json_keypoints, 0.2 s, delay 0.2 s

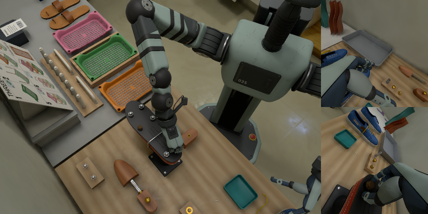R 451 -171 187, 0 -1 -100, 66 75 -1, 16, tips 12 19 104, 12 60 106, 5 37 62, -9 34 55. L 529 155 355, 24 -75 -61, -78 -52 33, 81, tips 13 10 103, 18 -89 104, 3 -89 105, -11 -90 102. Base. Camera 775 -75 1093, -43 -21 -88, -43 90 0
{"right": {"points": [450.6, -170.1, 306.8, 439.0, -185.1, 187.0, 463.0, -157.8, 186.7], "thumb": [12.5, 19.4, 104.2], "index": [12.3, 60.1, 105.7], "middle": [4.9, 36.8, 61.9], "ring": [-8.6, 34.1, 54.9]}, "left": {"points": [500.0, 244.8, 429.0, 489.7, 128.2, 372.1, 568.6, 181.0, 338.7], "thumb": [12.6, 10.3, 103.3], "index": [17.8, -89.0, 104.3], "middle": [3.4, -89.5, 105.3], "ring": [-10.6, -90.1, 102.1]}, "base": [0.0, 0.0, 0.000]}

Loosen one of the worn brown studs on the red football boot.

{"right": {"points": [451.7, -169.2, 308.5, 437.0, -171.0, 188.3, 468.8, -170.7, 188.6], "thumb": [12.5, 22.4, 104.2], "index": [12.3, 54.1, 104.7], "middle": [4.7, 36.9, 62.2], "ring": [-8.6, 34.0, 54.5]}, "left": {"points": [500.0, 245.9, 428.7, 489.8, 129.2, 372.1, 568.6, 182.0, 338.6]}, "base": [0.1, 0.1, 0.000]}
